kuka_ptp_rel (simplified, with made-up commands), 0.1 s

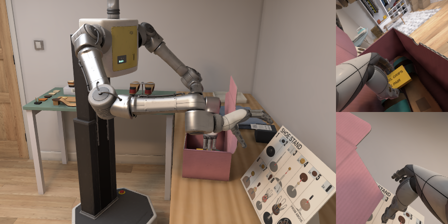R joints 42 40 -28 72 113 -21 -61, 856 -230 295, 60 46 -65, 51 41 76, 104, tips 9 -11 133, 25 112 135, 7 113 136, -11 113 131. L joints 43 24 -63 87 53 -48 -7, 611 -24 66, 0 0 -100, -37 93 0, 51, tips 13 -17 134, 24 -85 136, 7 -85 135, -11 -84 132. Torso joints 884. Base. Camera 1014 -1222 693, -43 84 -33, 88 47 2

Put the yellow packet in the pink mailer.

R: GRIP(103.2)
L: GRIP(36.0)
L: SET_thumb({thumb_x 0.0, thumb_y 1.0, thumb_z 0.0})
